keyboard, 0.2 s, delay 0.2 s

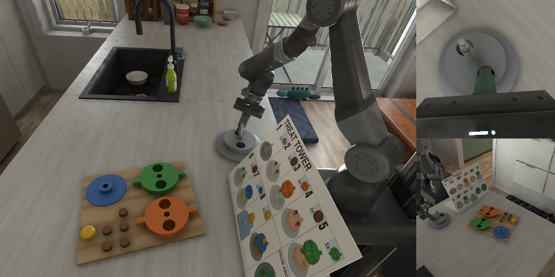R 160 648 815, -32 81 -48, -83 0 56, 0. Base. Camera 697, 3 65 76, 100 -5 0

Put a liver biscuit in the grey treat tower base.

> r10 s1
